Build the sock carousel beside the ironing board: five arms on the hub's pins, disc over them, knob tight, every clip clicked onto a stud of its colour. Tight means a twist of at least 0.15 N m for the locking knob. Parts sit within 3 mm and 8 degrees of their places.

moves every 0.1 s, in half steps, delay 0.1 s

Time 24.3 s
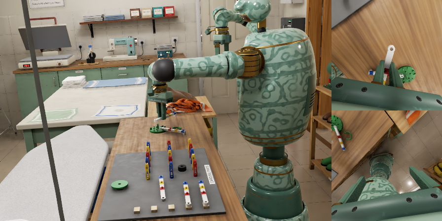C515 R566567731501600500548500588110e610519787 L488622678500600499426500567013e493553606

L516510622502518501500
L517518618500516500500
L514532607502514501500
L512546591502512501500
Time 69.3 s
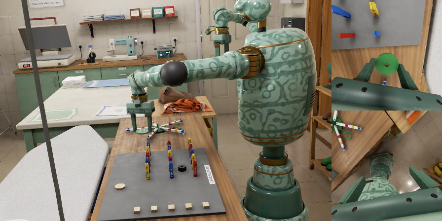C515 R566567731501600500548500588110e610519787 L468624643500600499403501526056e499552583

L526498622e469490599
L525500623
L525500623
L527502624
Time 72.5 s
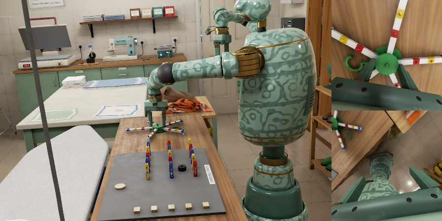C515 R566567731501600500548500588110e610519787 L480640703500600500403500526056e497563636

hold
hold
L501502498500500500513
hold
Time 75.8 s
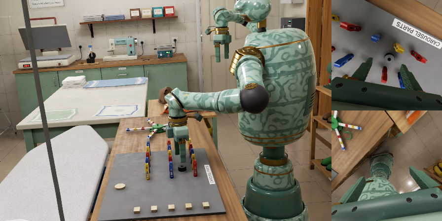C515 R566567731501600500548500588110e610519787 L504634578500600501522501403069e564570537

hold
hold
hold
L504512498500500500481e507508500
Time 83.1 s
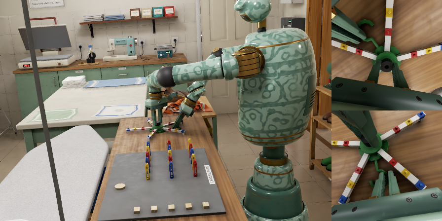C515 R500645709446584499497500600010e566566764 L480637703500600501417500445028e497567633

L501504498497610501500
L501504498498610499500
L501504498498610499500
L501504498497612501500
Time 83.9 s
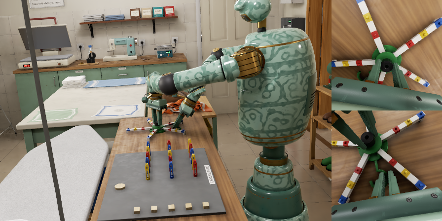C515 R500645710446584499497500600010e565566764 L480637703499600501453499588029e498574633

L501504498498610499500
L501504498498610499500
L501504498497610498500
L501504498496610500500
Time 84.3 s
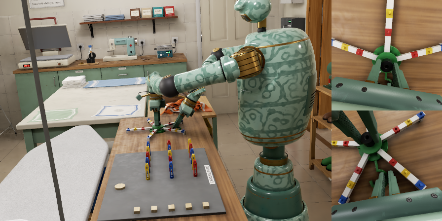C515 R500645709446584499497500600010e565566764 L480637703499600501534499594028e499577633

L501504498497610501500
L501504498497612501500
L501504498496608500500
L501506498496592500500
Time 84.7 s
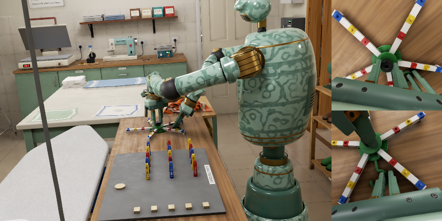C515 R500645709446584499497500600010e565566764 L480637703500600501592500538028e500580633

L501504498498570499500
L501504498500540500500
hold
hold
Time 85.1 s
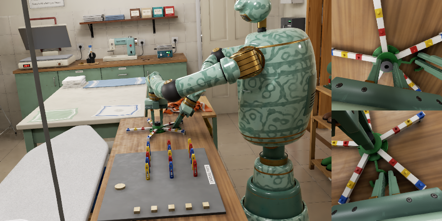C515 R500645709446584499497500600010e565566764 L480637703500600501600500496028e500581633

L501504498498500499513
hold
hold
hold
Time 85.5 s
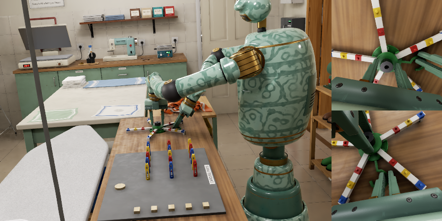C515 R500645710446584499497500600010e565566764 L480638703500600500600500496041e500581633

L501498498500496500500
L500498500502472501500
L500498500501444503500
L500496500499418502500e496482500
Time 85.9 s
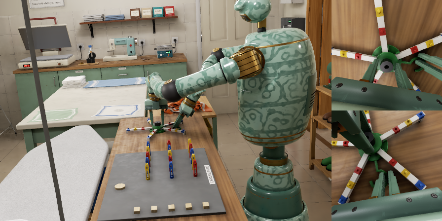C515 R500645710446584499497500600010e565566764 L480638703500600500599500511041e500580633

L502496501502400501500
L500496500502392501500
L500496500502390501500
L500496500502390501500
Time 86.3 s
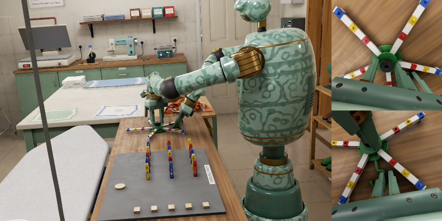C515 R500645709446584499497500600010e566566764 L480637703500600500565500576041e499577633

L502498501500390500500
L503500499500390500500
L502498501501390503500
L500498500501390503500
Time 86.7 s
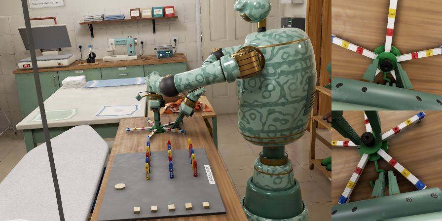C515 R500645710446584499497500600010e566566764 L480637703500600500487500599041e498574633

L500498500500390500500
L501498498500390500500e496480502
L502498501502390501500
L500498500502390501500
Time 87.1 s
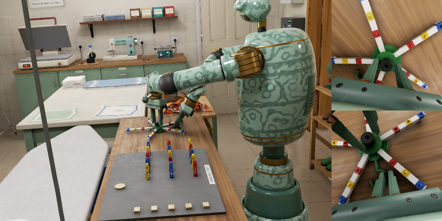C515 R500645710446584499497500600010e566566764 L480637703500600500418500557041e498571633

L501498498502390501500
L501500498500390500500
L500498500500390500500
L502498501502392501500
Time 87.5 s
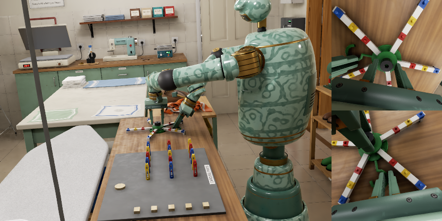C515 R500645709446584499497500600010e566566764 L480637703500600500403500477041e497568634

L502498501502392501500e497478505
L500498500502390501500
L501498498500390500500
L501498498500390500500
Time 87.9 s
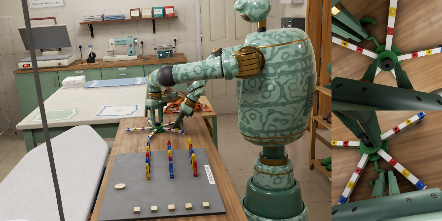C515 R500645709446584499497500600010e565566764 L480637703500600500452500412041e497564635

L500498500502390501500
L502498501502390501500
L502498501502394501500
L500498500502410501500
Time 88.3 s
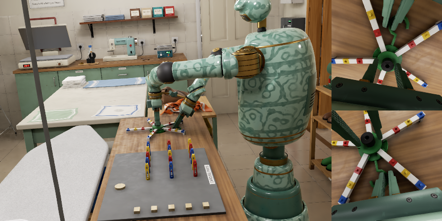C515 R500645709446584499497500600010e565566764 L480637703500600500533500405041e497560636

L501500498500432500500e501482506
L501498498500462500500
L502498501500486500500
hold
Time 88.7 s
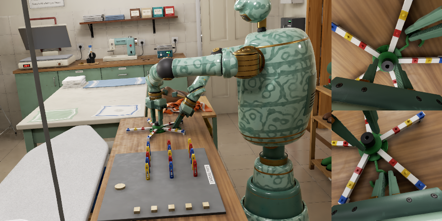C515 R500645710446584499497500600010e566566764 L480637703500600500569500427041e497558637

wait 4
L501498498
hold
hold
hold
L504500498
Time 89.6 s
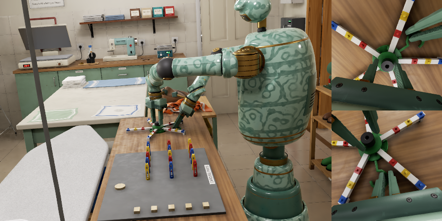C515 R500645710446584499497500600010e566566764 L480637703500600500569500428041e497558637

hold
L504498498
hold
hold
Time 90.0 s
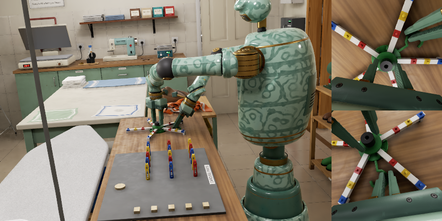C515 R500645710446584499497500600010e566566764 L481637703500600500569500428041e496557636

hold
L500500500500500500484
hold
hold
L503498499500500500494
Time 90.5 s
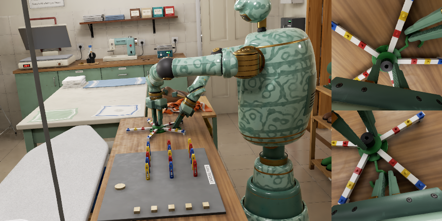C515 R500645709446584499497500600010e566566764 L481637703500600500569500428029e496558636

hold
hold
L500500500500516500500
L500504500500542500500
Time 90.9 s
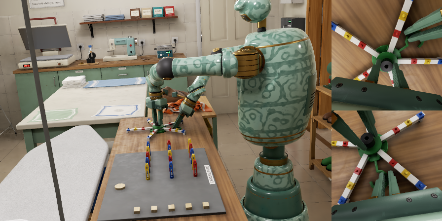C515 R500645709446584499497500600010e566566764 L481637703500600500566500424029e496558636

L501504498500570500500
L501506498500594500500
L501506498498606499500
L501506498498610499500
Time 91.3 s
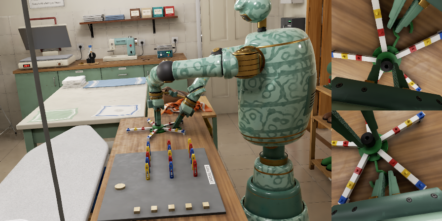C515 R500645709446584499497500600010e566566764 L481637703500600500507500400029e496562635

L501506498498612499500
L501506498498610499500
L501506498498610499500
L501506498498610499500
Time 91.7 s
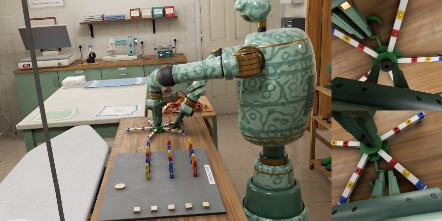C515 R500645709446584499497500600010e566566764 L481637703500600501430501428029e496566633

L501506498497610498500e503514502
L501506498498610499500
L503506499497612501500
L503506499498610499500
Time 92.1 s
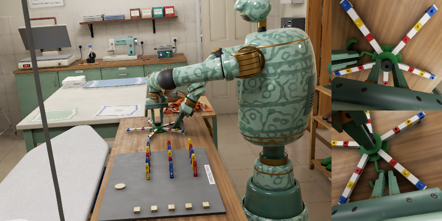C515 R500645709446584499497500600010e566566764 L481637703500600500400500504029e497569633

L503506499498610499500
L503506499498612499500
L503508499498612499500
L504508498498610499500
